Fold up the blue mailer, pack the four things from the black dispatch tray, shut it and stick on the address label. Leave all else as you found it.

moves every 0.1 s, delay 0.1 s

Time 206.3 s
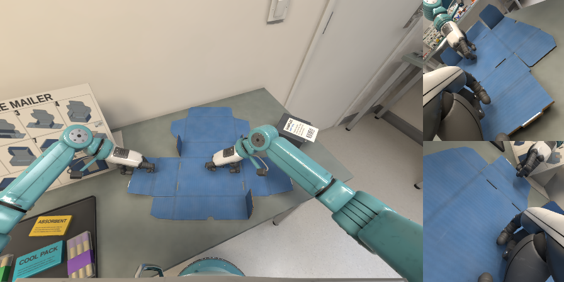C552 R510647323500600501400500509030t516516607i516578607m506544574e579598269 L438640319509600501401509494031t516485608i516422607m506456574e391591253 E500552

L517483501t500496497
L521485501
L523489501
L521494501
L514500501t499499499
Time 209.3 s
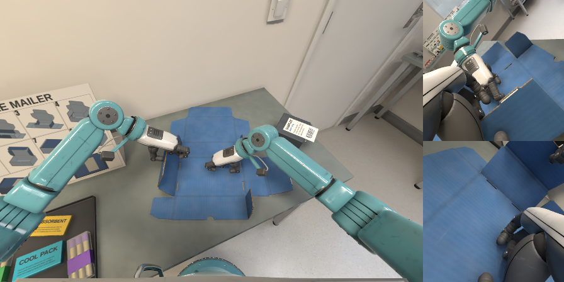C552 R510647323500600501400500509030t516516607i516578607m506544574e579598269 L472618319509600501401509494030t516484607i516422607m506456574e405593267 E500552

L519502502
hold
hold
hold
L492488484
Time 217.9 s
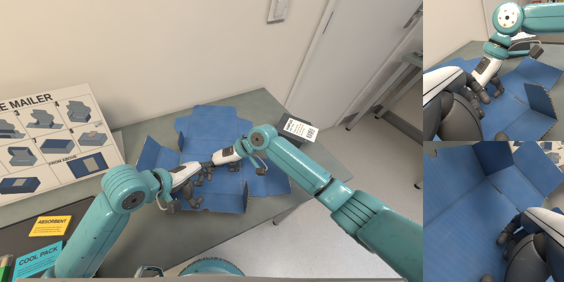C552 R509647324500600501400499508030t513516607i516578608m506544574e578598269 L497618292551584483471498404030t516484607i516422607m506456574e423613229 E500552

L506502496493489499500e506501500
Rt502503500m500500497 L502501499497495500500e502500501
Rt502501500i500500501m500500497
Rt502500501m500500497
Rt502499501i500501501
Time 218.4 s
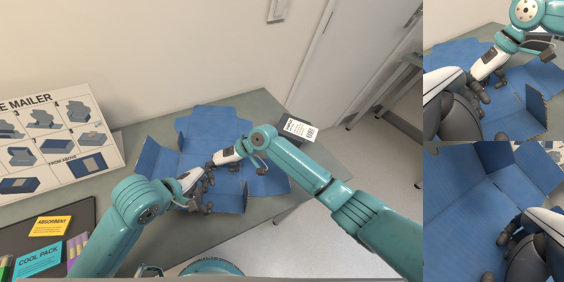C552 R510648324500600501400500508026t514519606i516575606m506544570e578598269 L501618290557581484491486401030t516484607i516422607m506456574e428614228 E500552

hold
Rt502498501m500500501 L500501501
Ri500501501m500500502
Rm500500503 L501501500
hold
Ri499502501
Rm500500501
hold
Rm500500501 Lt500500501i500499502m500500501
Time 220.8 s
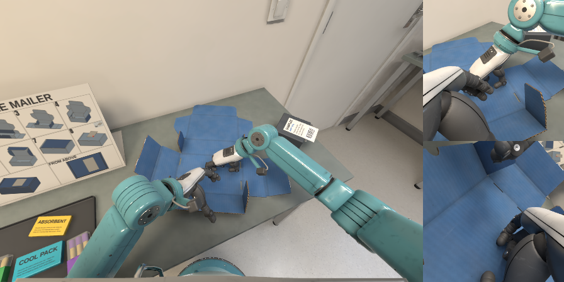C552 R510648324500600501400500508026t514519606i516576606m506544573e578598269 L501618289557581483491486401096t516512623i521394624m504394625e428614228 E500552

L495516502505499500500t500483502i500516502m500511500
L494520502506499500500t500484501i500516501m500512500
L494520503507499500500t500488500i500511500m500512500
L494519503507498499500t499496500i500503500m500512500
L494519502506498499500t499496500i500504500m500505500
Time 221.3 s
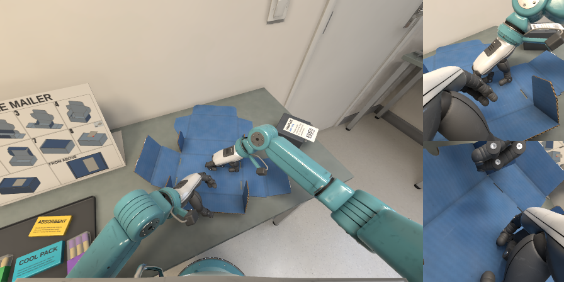C552 R510648324500600501400500508026t514519606i516576606m506544573e578598269 L498628290557582493493497400067t515493624i521413626m504410625e421612219 E500552

L496518503505498500500m500505500
L499517503503498500500t500494500m500499500
L500516502503498500500t500499500m500502500
L499515502503498500500t501496500i500504500m500502500
L499516502502498500500t500501500i499500500
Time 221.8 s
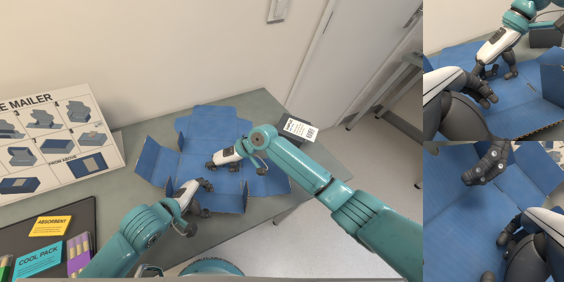C552 R510648324500600501400500508026t514519606i516576606m506544573e578598270 L497636291557582501496504400059t515490625i521416626m504414625e420611213 E500552

L500515503502498499500i500499500
L500509504t500502500
L500502506
L501495510499501501500
L501490512498502501500
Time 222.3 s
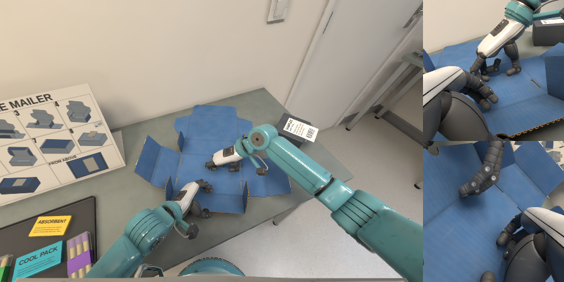C552 R510648324500600501400500508026t514519606i516576606m506544573e578598270 L497640293558582504498506400060t515490625i521416626m504416625e421611212 E500552

L501488514497502500500
L501489515496502500500
L502490517496503500500
L502491518496503500500t501496500
L502494518496502500500
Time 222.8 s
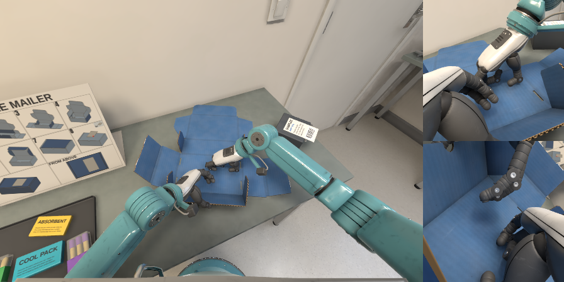C552 R510648324500600501400500508026t514519606i516576606m506544573e578598270 L498634300557582496493500400065t514495624i521416626m504416625e421612223 E500552

L502496518496502500500t502493500
L501498513t502491500
Lt502489500
Lt501489500
Lt501489500
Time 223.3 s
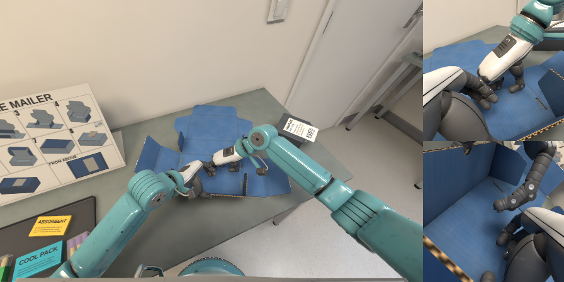C552 R510648324500600501400500508026t514519606i516576606m506544573e578598270 L499632305557582491490496401064t516495624i521416626m504416625e422613232 E500552

Lt501489500
hold
Lt500496501i500504500m500504500
Lt499499500i500505500m500505500
Lt499500500m500505500
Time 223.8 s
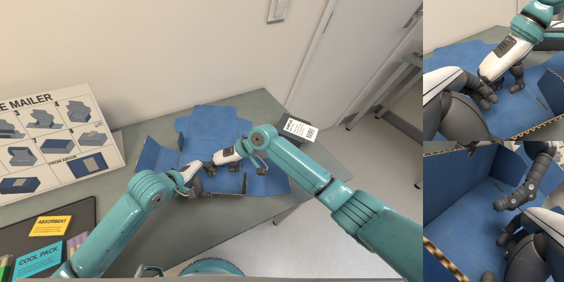C552 R510648324500600501400500508026t514519606i516576606m506544573e578598270 L499633305557582491490496401059t516492624i521418626m504418625e422613232 E500552

Lt499499500i500505500m500505500
Lt500499500i500505500m500505500
Li500505500m500505500
Li500505500m500505500
Li500505500m500505500
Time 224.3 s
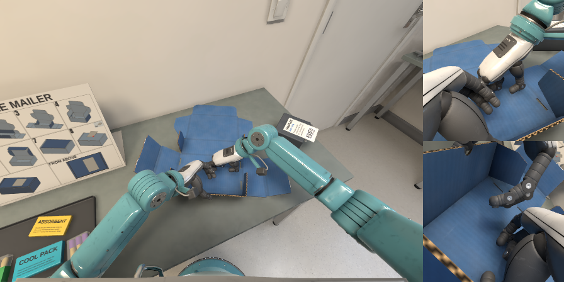C552 R510648324500600501400500508026t514519606i516576606m506544573e578598270 L499633305557582491490496401056t515496624i521425626m504425625e422613232 E500552

Lt500497500i500506500m500505500
Li500506500m500505500
Li500506500m500505500
Li500506500m500505500
Li500506500m500505500
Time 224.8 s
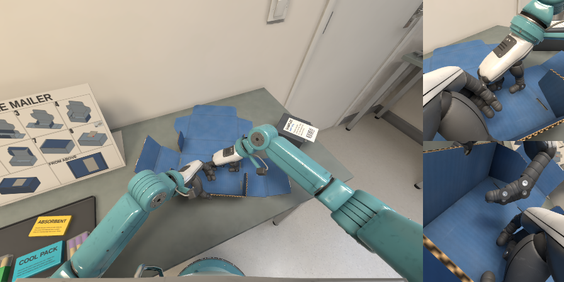C552 R510648324500600501400500508026t514519606i516576606m506544573e578598270 L499633305557582491490496401047t515496624i521434626m504433625e422613232 E500552

Li500506500m500505500
Li500506500m500505500
Li500506500m500505500
Li500506500m500505500
Li500506500m500506500
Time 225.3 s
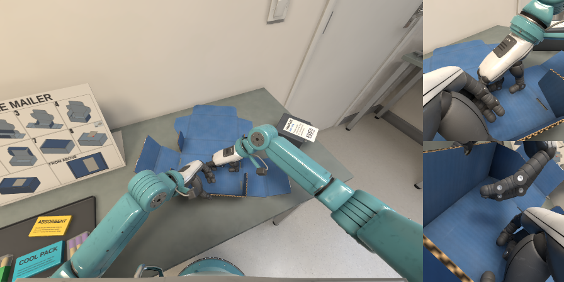C552 R510648324500600501400500508026t514519606i516576606m506544573e578598270 L499633305557582491490496401039t515496624i521443626m504441626e422613232 E500552

Li500506500m500506500
Lm500506500
Lt500494500i500503499m500501499
Lt501484500i499507497m500502498
Lt502472497i499513493m500505496
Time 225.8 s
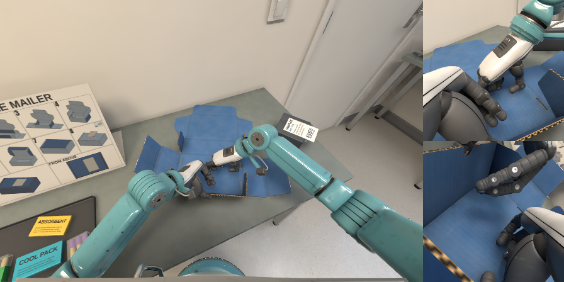C552 R510648324500600501400500508026t514519606i516576606m506544573e578598270 L499633305557582491490496401032t515495624i521450625m504447625e422613232 E500552

Lt503462493i498518490m501509495
Lt502467493
Lt502472492i498512495m501510498
Li498511495m500508499
Lt502475492i498512494m500508499
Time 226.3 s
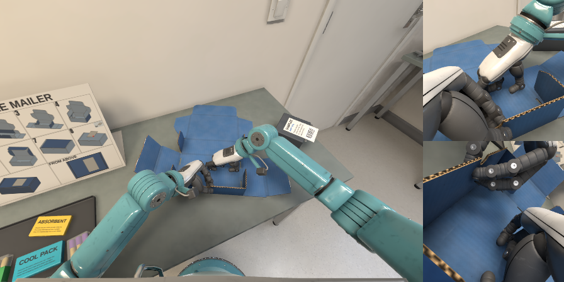C552 R510648324500600501400500508026t514519606i516576606m506544573e578598270 L499632305557582491490496401000t516474623i520462620m506458620e422613232 E500552

Lt502471490i498512492m500504499
Lt502469489
hold
hold
L501504505
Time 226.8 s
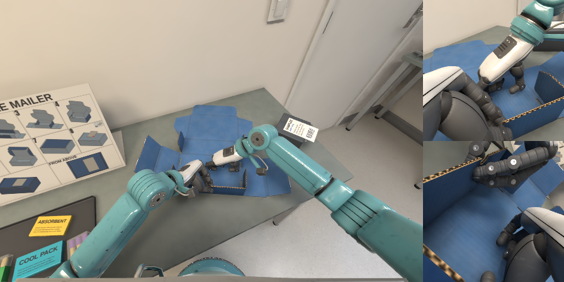C552 R510648324500600501400500508026t514519606i516576606m506544573e578598270 L499632305557582491490496401000t516474624i520462620m504460621e422613232 E500552

R501513496 L501506507
R502506498 L500510506
R504494499498501501500 L500513503
R508472503499503501500 L500514501i498512493
R511452508499505501500t501498500m500500502
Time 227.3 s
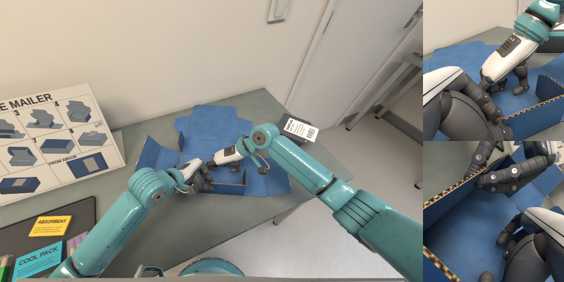C552 R511645323500600500400500509028t516517607i516577607m506544573e579598269 L499632306558581491490496401000t518474624i520462620m505461621e423612233 E500552

R513448512495510504500t500499500
R513454516490517508500
R512466519485522511500 L501513500
R511478519482525513500
R510486519481526514500
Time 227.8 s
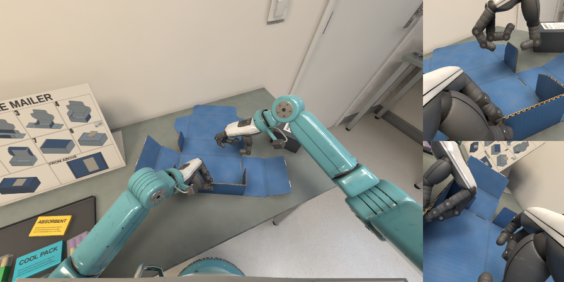C552 R517620331482597483410491543029t516516607i516577607m506544575e585592273 L499633306558581491490496401000t518473623i520462621m505461621e422612233 E500552

R509491518482526515500
R509493517482526515500
R509495516482526515500
R509496516482526514500
R508496516482526514500
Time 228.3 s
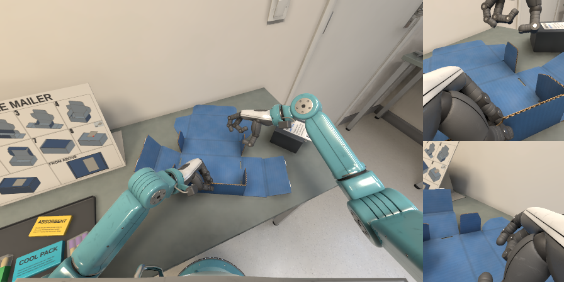C552 R521615339446578470444493582029t516516607i516577607m506544575e586596269 L499633306558581491490496401000t518473623i520462621m505461621e422612233 E500552

R508496516481526515500
R508497515481526515500e494511488
R508496514482526515500
R507496514482526514500
R507496513482526514500
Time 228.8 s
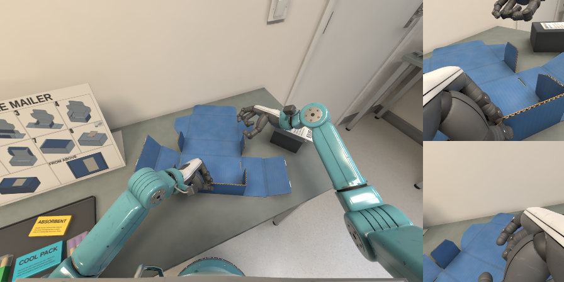C552 R524611347415550482488515598029t516516607i516577607m506544575e583601263 L499633306558581491490496401000t518473623i520462621m505461621e422612233 E500552

R507497513482525514500
R505497510486520512500
R503498508490514508500
R502500505495507504500
R501501502498502501500
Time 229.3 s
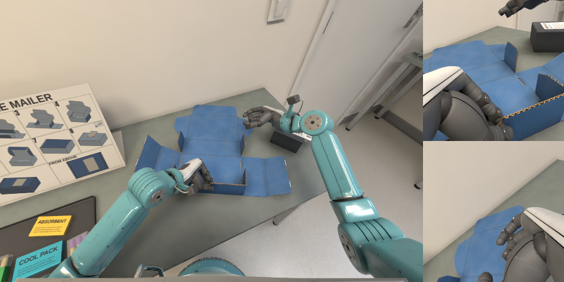C552 R525609352405532502514537592029t516516607i516577607m506544575e580604259 L499633306558581491490496401000t518473623i520462621m505461621e422612233 E500552

hold
R500501501500500500500
Ri500501501
Rt501498504i500503506m500500504
Rt503491512i501512514m499501520
Rt501482516i502521516m498522541
Rt499475512i504523510m498555545
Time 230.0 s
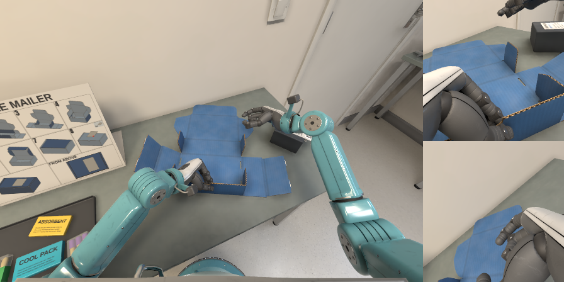C552 R525609352405532502514537592034t517514611i516582614m506543580e580604259 L499633306558581491490496401000t518473623i520462621m505461621e422612233 E500552

Rt497480505i505515503m499554530
Rm500539510
Rm500520500
Rm500510500
hold
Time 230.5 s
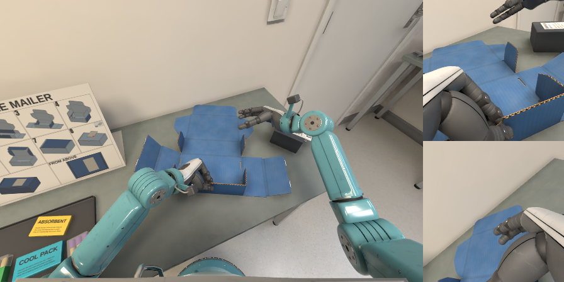C552 R525609352405532502514537592096t515488623i521606624m504603625e580604259 L499633306558581491490496401000t518473623i520462621m505461621e422612233 E500552

hold
hold
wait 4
R502527504498498502500t500508501i500492501m500496500
R503551506497496505500t500513501i500487501m500491500
R503556506497496505500t500515501i500485501m500488500
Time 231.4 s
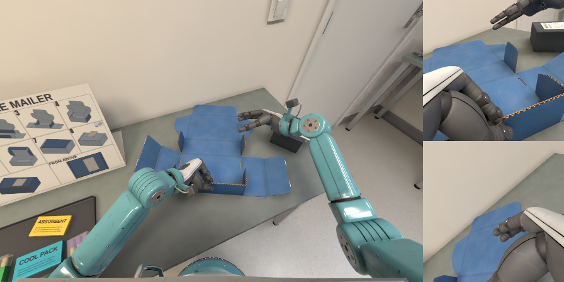C552 R526619352404529498510540591090t515495624i521598625m504602625e579604259 L499633306558581491490496401000t518473623i520462621m505461621e422612233 E500552

R503546503497497504500t500512500i500488500m500488500
R502528497t500505500i500495500m500488500
R500510492t500505500i500496500m500495500
R500501488i500497500m500495500
R500499485t500504500i500498500m500500499
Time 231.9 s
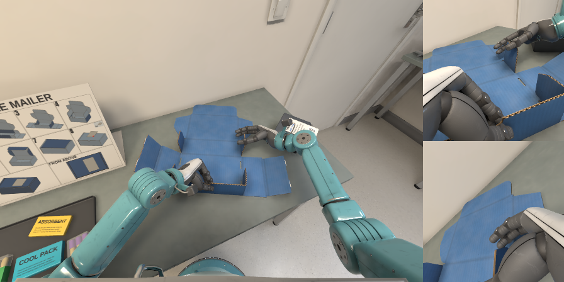C552 R526631350403525495506542590066t516506624i521587625m504589625e576605259 L499633306558581491490496401000t518473623i520462621m505461621e422612233 E500552

R499496487500501502500t500509500i500495500m500497500
R499492491500502504500t500501500i500499500m500499500
R498489490501502505500t500505500i500496500m500496500
R497487486502502506500t500496500i500502500m500494500
R497488482503502507500m499493500
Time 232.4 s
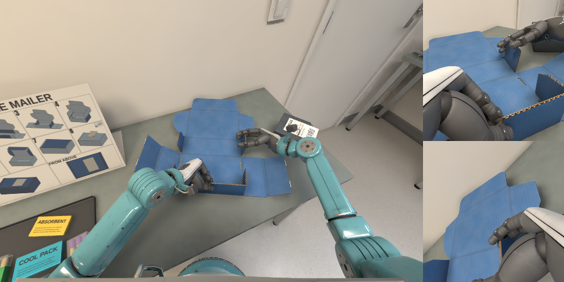C552 R526626343402519499507540591059t516512625i521582625m505591625e578609249 L499633306558581491490496401000t518473623i520462621m505461621e422612233 E500552

R497491479504502506500m499492500
R496494476505502506500m498490500
R495498475505502505500m498489500
R495502474505501503500
R496506475505500501500m497491500
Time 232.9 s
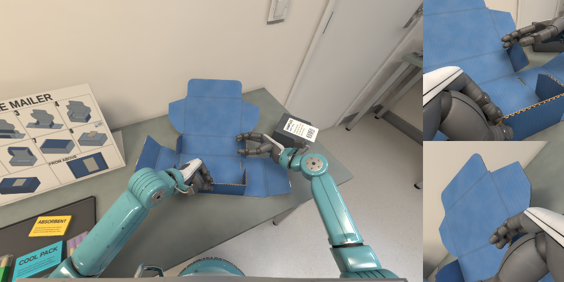C552 R524620332401510504507529595061t515509625i521585625m506585625e576612234 L499633306558581491490496401000t518473623i520462621m505461621e422612233 E500552

R496509476504499500500
R496511478504499500500e501501477
R497513481504500500500e505499480
R497514484505500500500m496500500e502499483
R498516488508500500500m496502500e494501487
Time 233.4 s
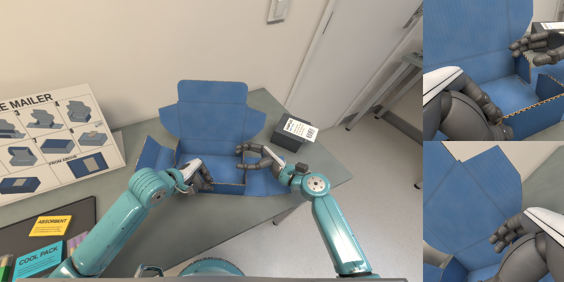C552 R522623322401511505507517598058t515508625i521585625m506578625e577613225 L499633307558581491490496401000t518473623i520462621m505461621e422612233 E500552

R497518492511500500500m495504500e492502492
R498519494512500500500m495505500e493502496
R498520495511500499500m495507500e494501498
R500516498505500499500m495508500
R501513501499500500500m494508500
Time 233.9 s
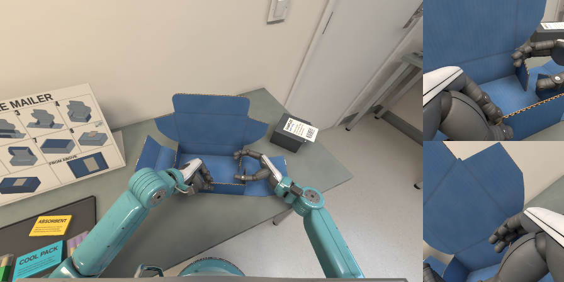C552 R521627318401510508507492599059t516509625i521585625m505580625e573613221 L499633307558581491490496401000t518473623i520461621m505461621e422613233 E500552

Rt498500500m494507500
Rt497499500
Rt496499499m493507499
Rt495499499
Rm492507499
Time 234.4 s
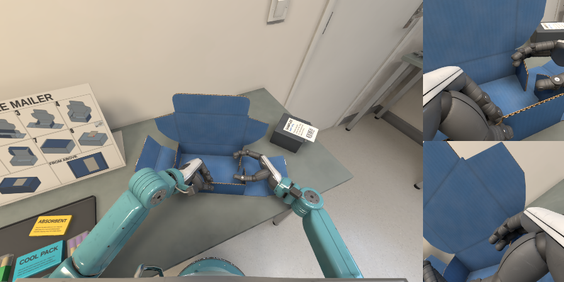C552 R520627318401511508507491599059t518510624i521585625m505584625e573613221 L499633307558581491490496401000t518473623i520461621m505461621e423612233 E500552

R506512502t494498500
R509512502t494497500e510499502
R508512502m492505500
hold
Rt494498499m492504500
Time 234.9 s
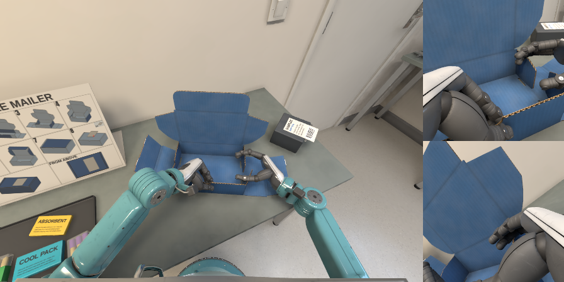C552 R522627318401511508507491599062t516509625i521585625m505586625e576613221 L499633307558581491490496401000t518473623i520461621m505461621e423613233 E500552

hold
R502513502m491503500 L501501502500500500500
hold
Rm492503501 L501503503
Rt494499500m492503501
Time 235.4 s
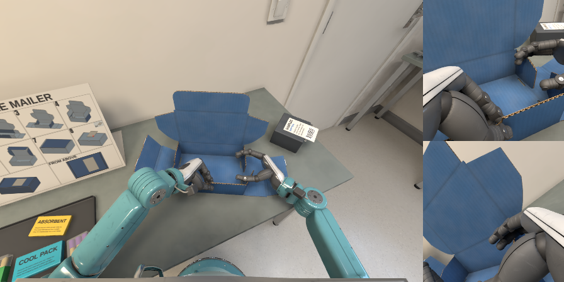C552 R522627318401511508507491599062t516508624i521585625m504586625e576613221 L499632307558581491490496401000t518472623i520461621m504460622e422612233 E500552

Rm492502500 L501501502500500500500
hold
Rt494500499
Rt494501499 Lt502472489m501505497
L500501502
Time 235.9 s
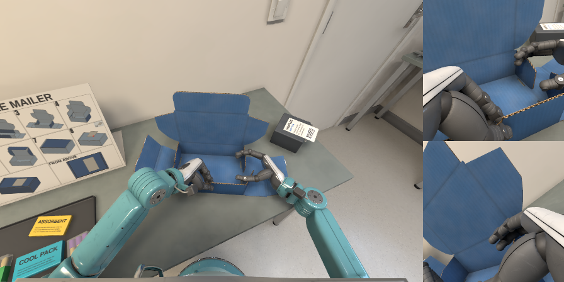C552 R522627318401511508507491599062t515508624i521585625m504585626e576613221 L499632307558581491490496401000t518472623i520460621m504460622e422612233 E500552

hold
hold
Rt494501500
Rm493502499
Lt501486496i499507496m500503498
Lt500501500i500501500m500501500
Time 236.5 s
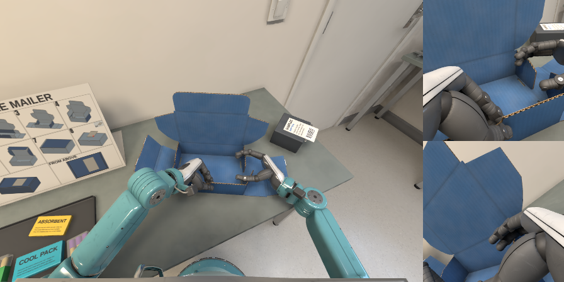C552 R522627318401511508507491599061t515508625i521585625m504584625e576613220 L499632307558581491490497401000t518472623i520460622m505460622e422612233 E500552

Li500499500m500499500
R502513502496499501500m493504500 Lt500501500i500499501m499498500
L501501501t500501500i500498501m500497500
Lt500502500i500497501m500497500
Rm493504500 Lt499506500i501486502m500485502
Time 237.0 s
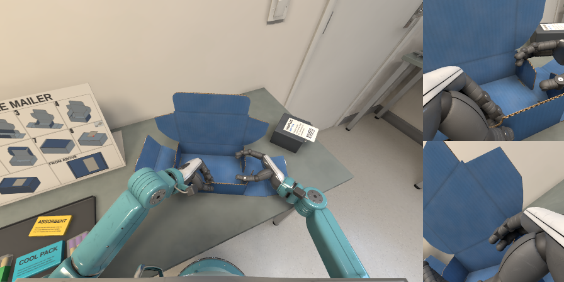C552 R522627318401511508507491599061t515508625i521585625m504584625e576613221 L499632307558581491490497401004t518476624i520457623m505457622e422612233 E500552

Lt498510500i501475502m500480502
Rm493505500 Lt498514501i501469503m499477503
Lt498515501i500477501m500479502
Lt499510500i500483500m500484501
Lt499503500m500487500
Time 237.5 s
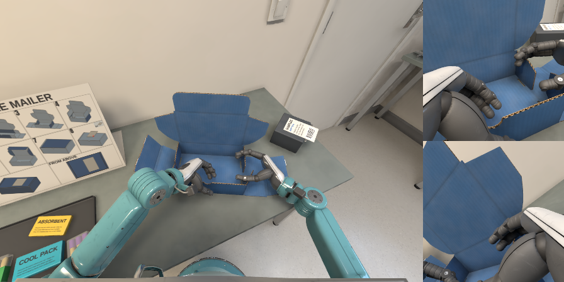C552 R522627318401511508507491599061t515509625i521585625m504585625e576613221 L499632307558581491490497401048t515491625i521427626m504430625e422612233 E500552

Lt500498500m500492500
Rt494501499 Lt500496500
L499491501499500502500t500496500
Rm494505500 L496473500500500503500t500496500
L488461502504506505500
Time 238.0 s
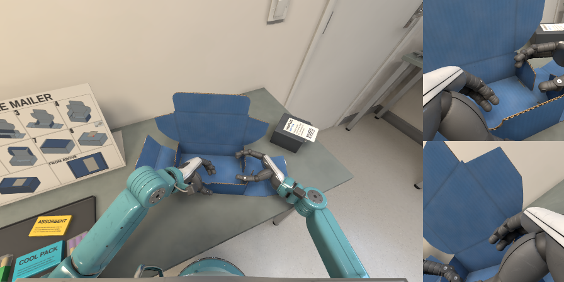C552 R522627318401511508507491599060t515509624i521585625m504585626e576613221 L498627306557582491490496401054t515489624i521419625m504420625e423612235 E500552

Rm494505499 L478458505511516509500
L471465508517524514500
Rt494500499 L468477510520528517500
L465486511521531518500
L461490512521532517500
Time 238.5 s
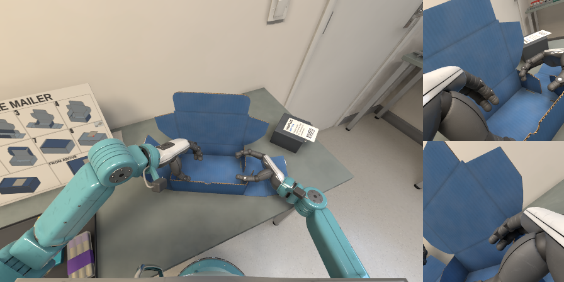C552 R522627318401511508507491599060t515510624i521585625m504585625e576613221 L482611309531595500448517417053t515487625i521419625m504419625e402601249 E500552

Rt494499500 L454493513518532513500
Rm494504500 L447496514513531508500e452457496
L442497515509528503500e461461492
L441499516504525498500e474470493
L441500517501523496500e487481499
